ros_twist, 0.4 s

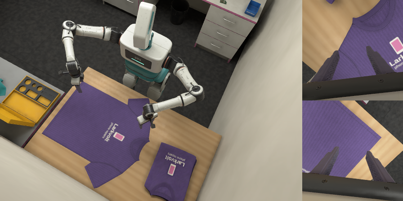R 455 -285 977, 0 0 -100, -87 -50 0, 76. L 459 249 936, 0 0 -100, 85 -52 0, 76. Base. Camera 941 413 2456, -39 -13 -91, -47 88 8

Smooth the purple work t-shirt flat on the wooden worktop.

right_twist: {linear: {x: 0.007, y: -0.086, z: -0.106}, angular: {x: 0.01, y: 0.00, z: -0.54}}
right_gripper: {position: 0.066}
left_twist: {linear: {x: -0.002, y: 0.005, z: -0.080}, angular: {x: -0.01, y: 0.01, z: 0.56}}
left_gripper: {position: 0.066}
cmd_vel: {linear: {x: 0.000, y: 0.000}, angular: {z: 0.000}}
